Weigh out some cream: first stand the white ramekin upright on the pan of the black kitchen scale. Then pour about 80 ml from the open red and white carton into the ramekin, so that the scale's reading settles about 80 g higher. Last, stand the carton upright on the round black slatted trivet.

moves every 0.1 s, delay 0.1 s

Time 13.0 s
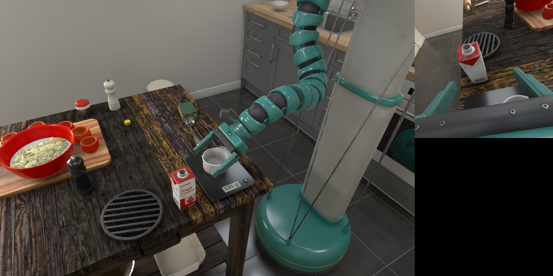C539 R494646402423548458452500588110e585625465

R491498485495493508500
hold
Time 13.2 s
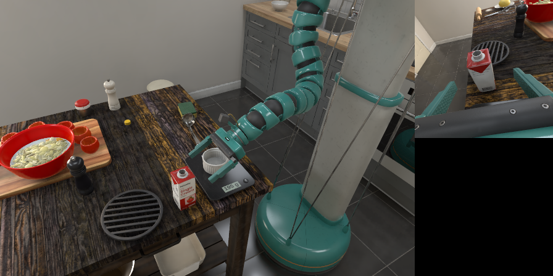C539 R491646398422541452447500585110e582627466

R500500499
hold
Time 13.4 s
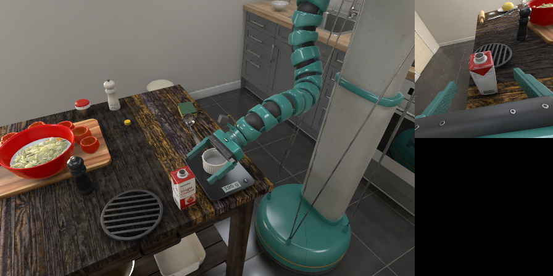C539 R491646398423541452447500585110e582627467

hold
R495503495500498501475
R488508489500495501500
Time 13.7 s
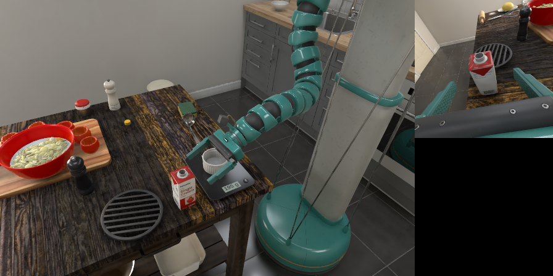C539 R491646398423541451447500585110e580628467

R482511485499495500500
R479512484500496499500
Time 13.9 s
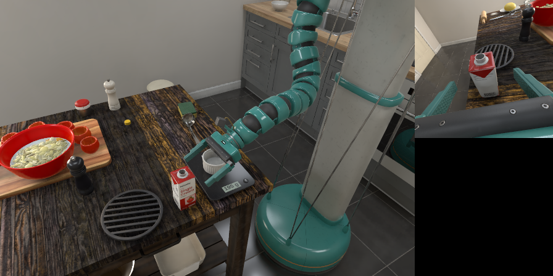C539 R486649394424540448443500582110e575628466

R479510484
R482511486500499500500
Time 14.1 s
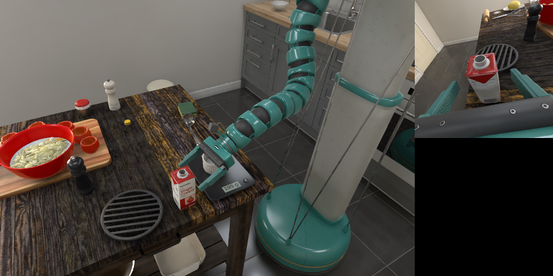C539 R482651392425541447442500581085e568628465

R486508489
R490505491
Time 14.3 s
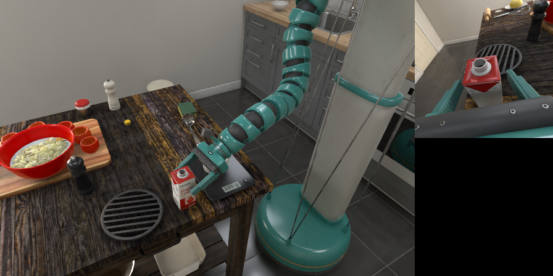C539 R478653389425540447442500581085e563628464

R495503496
hold
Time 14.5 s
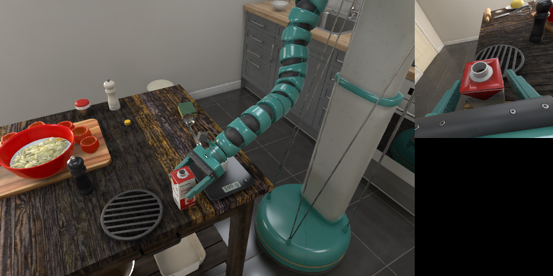C539 R476655387425540447442500581085e561628463

hold
hold
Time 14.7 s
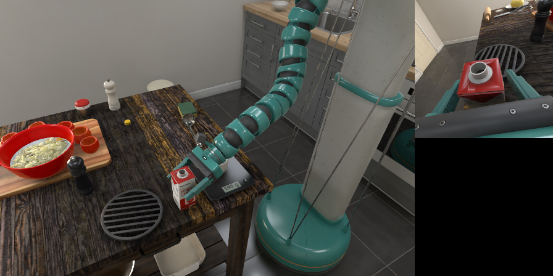C539 R476655387425540447442500581085e561627463

R501499499500500500467
hold
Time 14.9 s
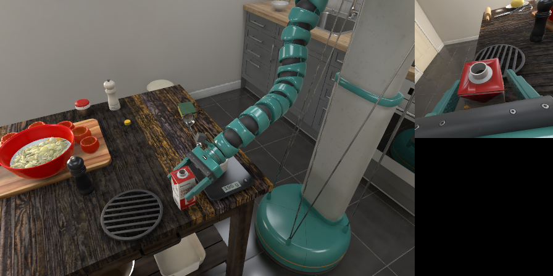C539 R476655387426540447442500581085e561627463

hold
hold
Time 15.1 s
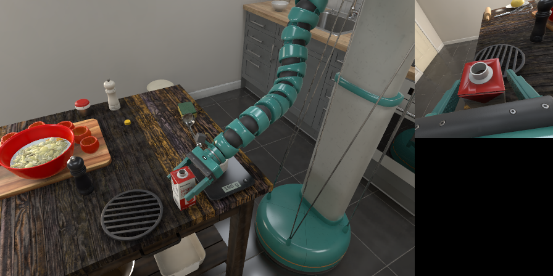C539 R476655387426540447442500581068e561627463

hold
hold
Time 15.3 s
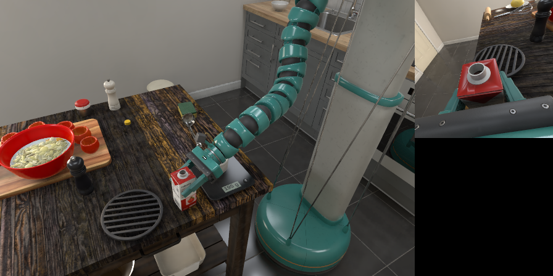C539 R476655387426540447442500581054e561627463

hold
hold
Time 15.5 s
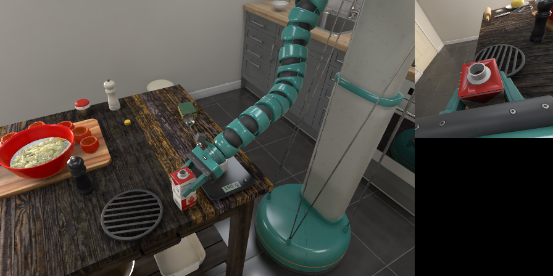C539 R476655387425540447442500581054e561627463

R501498500
R501488502
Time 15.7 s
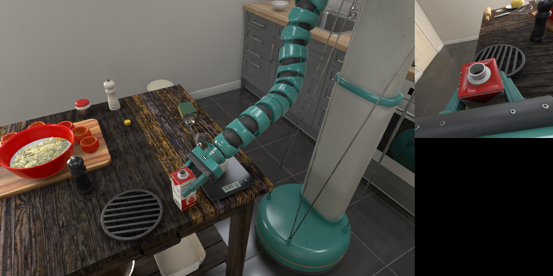C539 R476655387425540447442500581054e561627463

R502475507500501500500
R503465519500503500500
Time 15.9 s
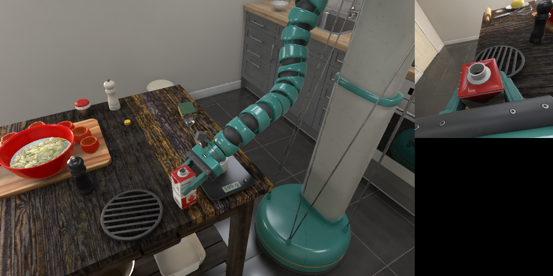C539 R476650389425541447442499582054e563626463

R505461532500504501500
R508466543504505503500e529492506
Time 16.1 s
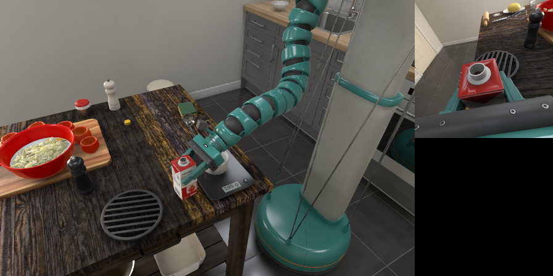C539 R477642395424541449444499583054e568624464

R510470546507506506500
R513479545512506507500
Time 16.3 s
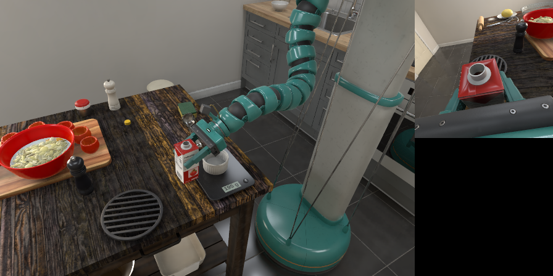C539 R479636405421541454447493585054e575622466

R514483540515506510500
R515490535517505510500
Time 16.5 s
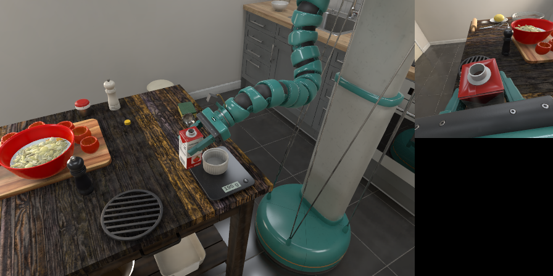C539 R482632414417540462451481585054e580623468

R515493532517504510500
R516497529517504510500
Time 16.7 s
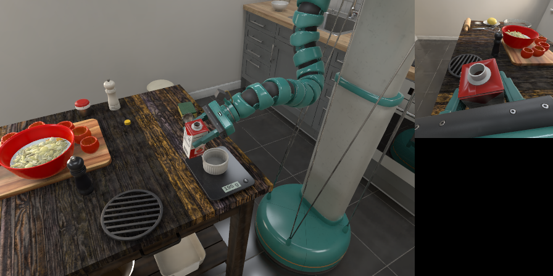C539 R485631421413539469455467583054e585625470

R517500526517504510500
R517504524518503509500
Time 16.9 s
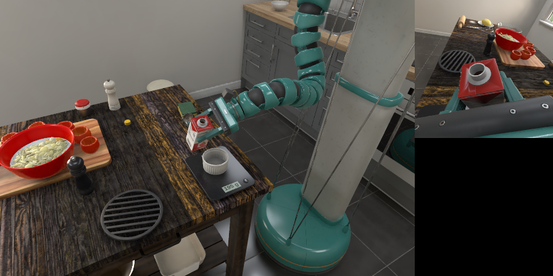C539 R489631427410536476460454579054e588628474

R517510521518503509500
R516518518517502509500
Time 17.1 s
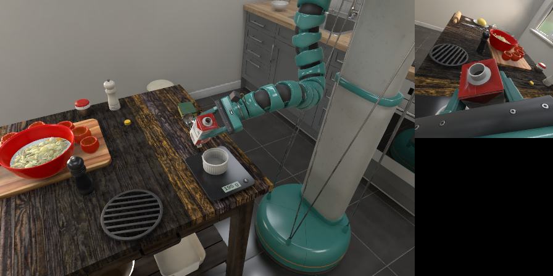C539 R492634432407533482465442573054e591632477

R513523514516501508500
R509524509512500506500
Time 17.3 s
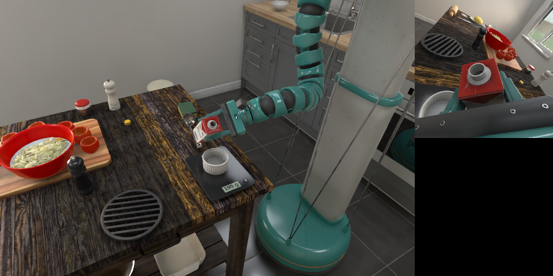C539 R495639435405530486469431566054e592637482

R505520504507500504500
R503512502504500502500
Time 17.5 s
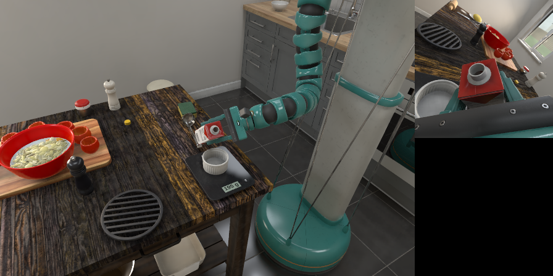C539 R495644436405527488471427562054e592640484

hold
hold
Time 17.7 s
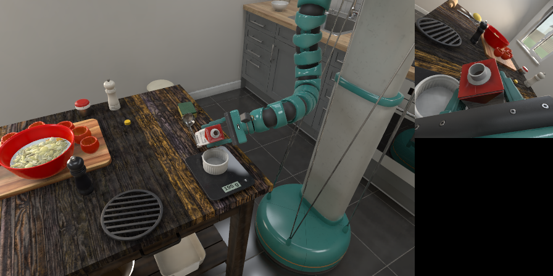C539 R496645436404527488472426561054e592640485

hold
hold
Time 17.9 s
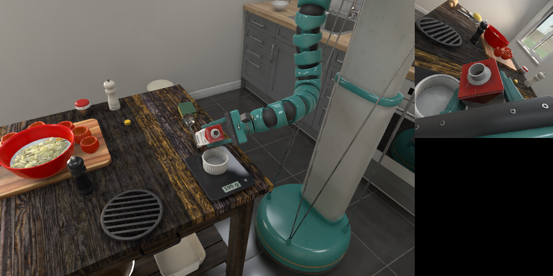C539 R496645436404527488472426561054e592640485

hold
R501499500501500501500
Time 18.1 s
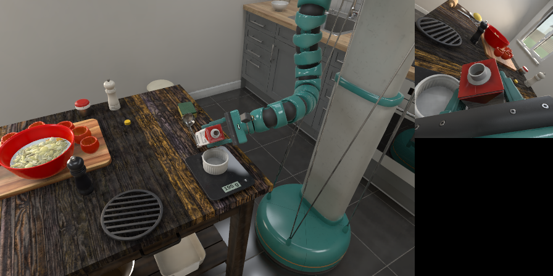C539 R496645436404527488471426561054e592640485

R501501501507500504500
R500503502514500506500
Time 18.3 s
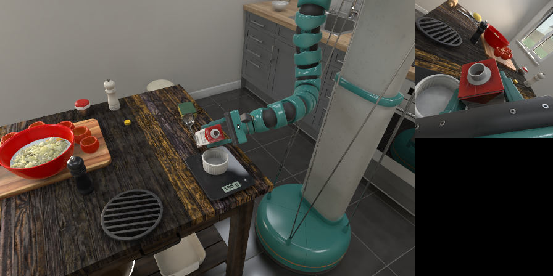C539 R496645436404525489473423558054e592641485

R500503503517500508500
R500501504517501508500
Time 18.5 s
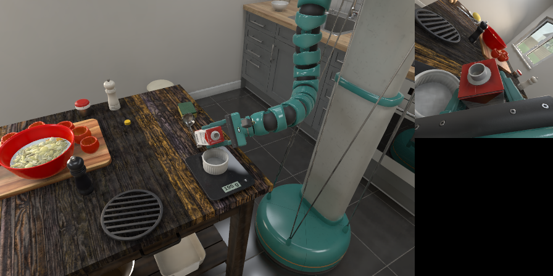C539 R495646437403521492478415547054e590643486

R499501505517500508500
R499500504516500507500
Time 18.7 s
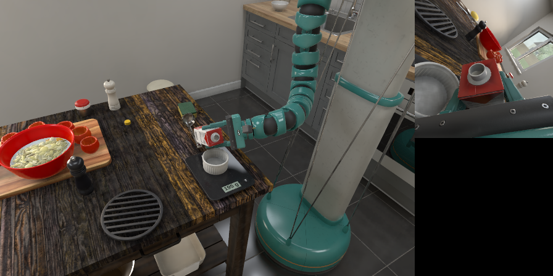C539 R495647438401516495483408536054e589644487

R500499503511500505500
R501499501506500503500
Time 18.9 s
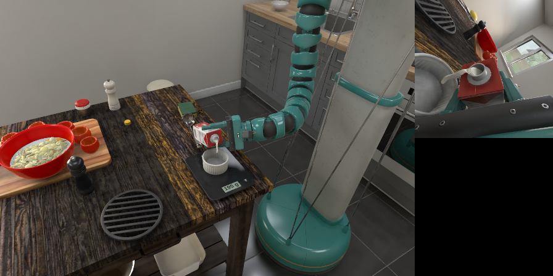C539 R494647438401512496487405528054e588645488

R501499501503500502500
R501498501502500501500
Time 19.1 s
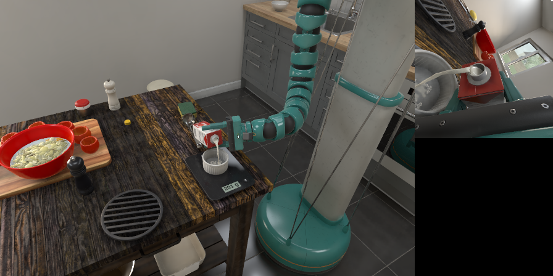C539 R494647438401511496488404525054e587646488

R501498501502500501500
hold
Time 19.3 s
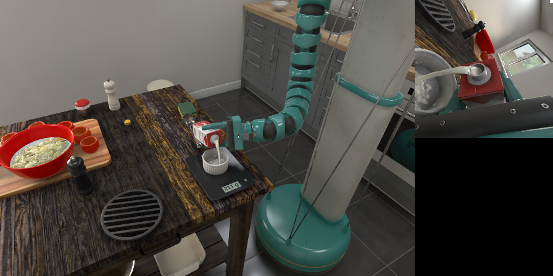C539 R494647439401511496489404524054e587646488

R502499500502500501500
hold
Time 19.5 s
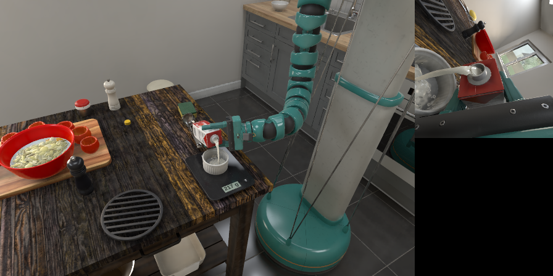C539 R494647439401510496489403523054e587646488

R501499501
R501499501502500501500
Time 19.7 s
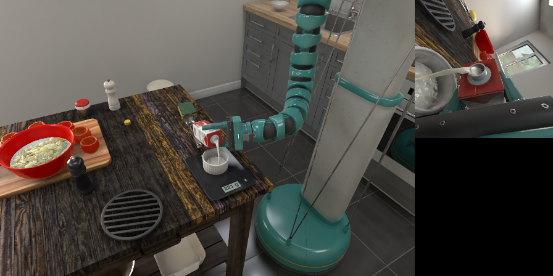C539 R494647439401510496489403522054e587646488

hold
hold
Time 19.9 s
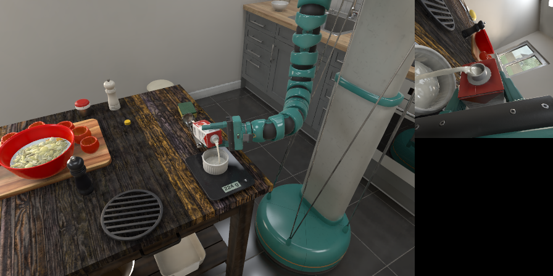C539 R494647439401509497490403521054e587646489

R501499500501500501500
R501499500502500501500
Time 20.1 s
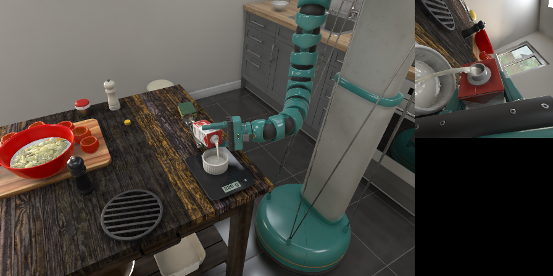C539 R494647439400509497490403521054e587646489

hold
R502498499502500501500
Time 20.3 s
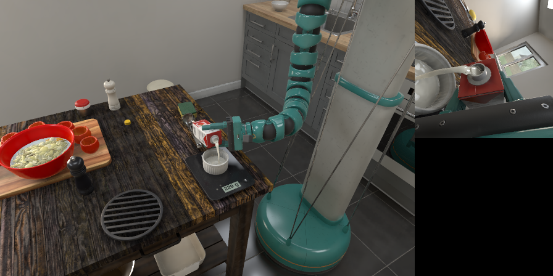C539 R494647439400509497491402520054e587646489

hold
hold
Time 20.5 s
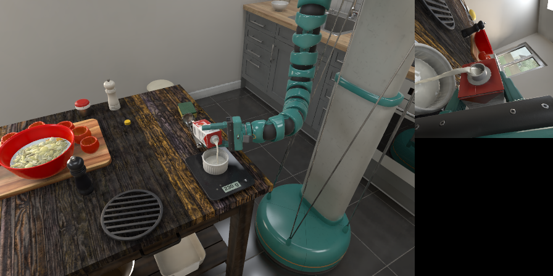C539 R494647439400508497491402518054e587646488

R501498500501500501500
R501498500502500501500
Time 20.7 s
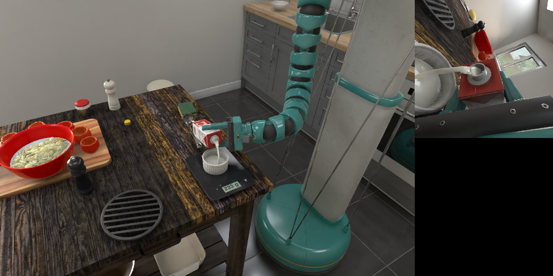C539 R494647439400508497492402518054e587646489

R502498500502500501500
hold
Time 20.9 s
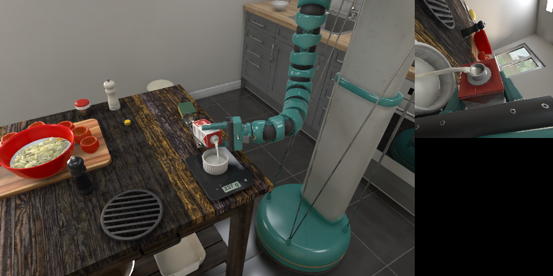C539 R494647439400508497492402517054e587646489

hold
hold
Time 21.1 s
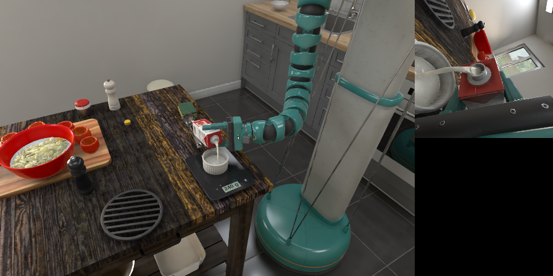C539 R494647439400507497492402516054e587646489

R501499500
R501499500502500501500
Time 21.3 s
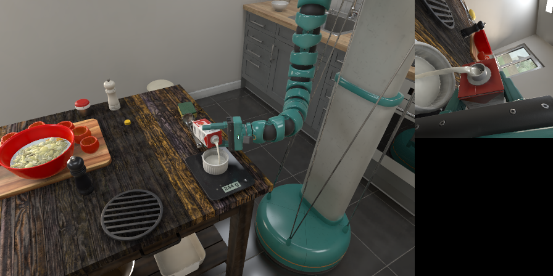C539 R494647439400507497492402517054e587646489

hold
R501498499502500501500
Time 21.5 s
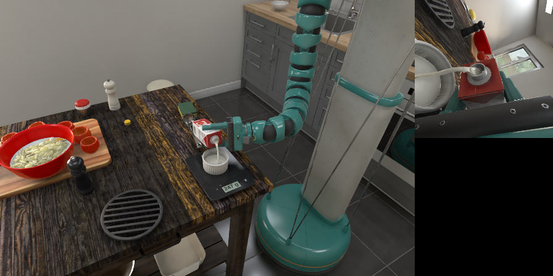C539 R494647439400507497493401515054e587647489

hold
R502498500501500501500
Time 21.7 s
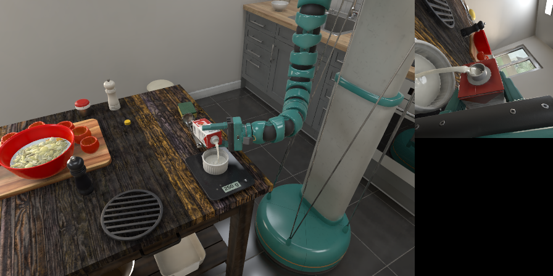C539 R494647439400507497493401514054e586647489

R502498500502500501500
hold
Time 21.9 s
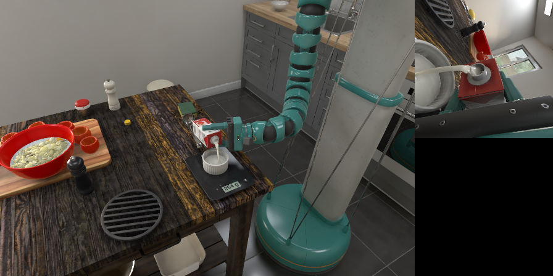C539 R494647439400506497494401513054e586647489

R501499500501500501500
hold
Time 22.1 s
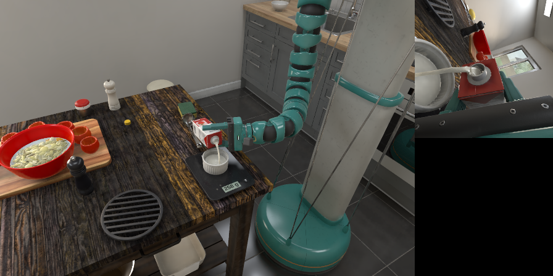C539 R494647439400506497494401512054e586647489

hold
hold
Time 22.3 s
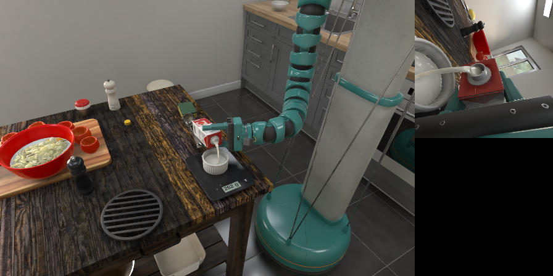C539 R494647439400505497494401512054e586647489

hold
hold
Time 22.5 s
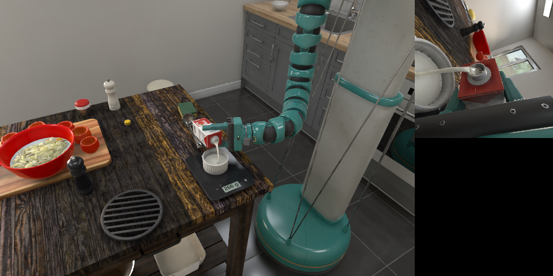C539 R494647439400505497494401512054e586647489

hold
hold
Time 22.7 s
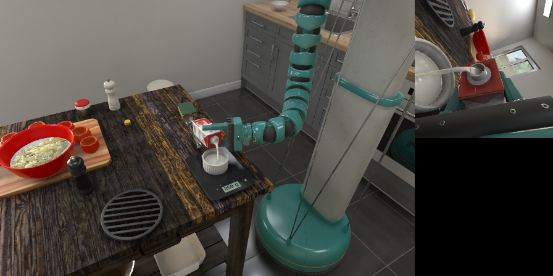C539 R494647439400505497494401512054e586647489

R502498497494500497500e507496494
R503498495488500495500
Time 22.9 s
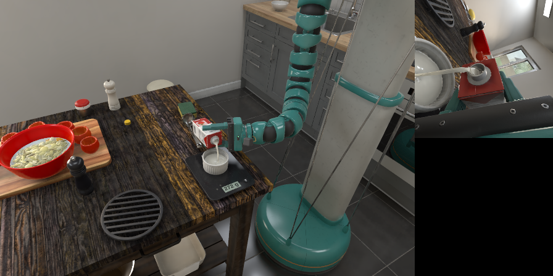C539 R494647439400507497492402516054e587646488

R504499496486500494500
R503500497486500494500
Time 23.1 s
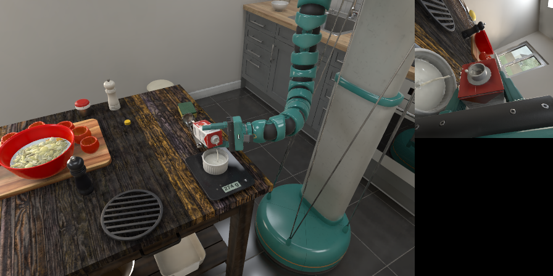C539 R495646438401511496488404526054e589645487

R502499498486500493500
R502498498486500494500
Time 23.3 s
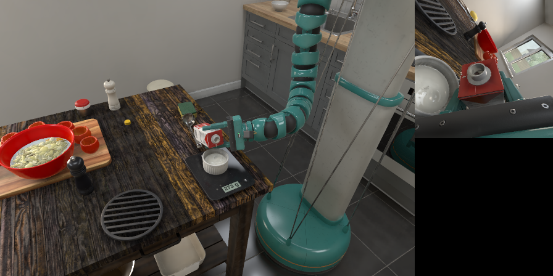C539 R495647437401516495483408536054e590644486

R503497498486500494500
R502496498486500494500
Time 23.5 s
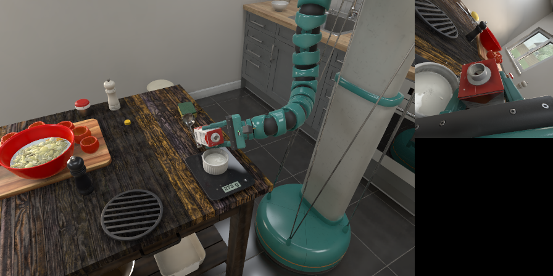C539 R495646437402520493479414546054e591642485

R503495497486500494500
R503495497487500494500
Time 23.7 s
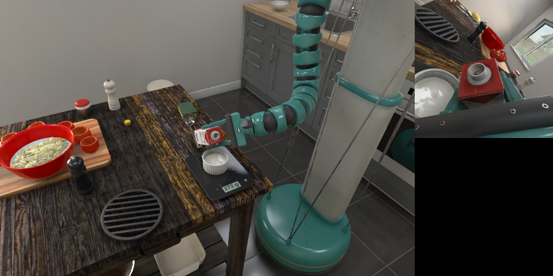C539 R496646436404524490474421555054e592641485

R502495498492500497500
hold
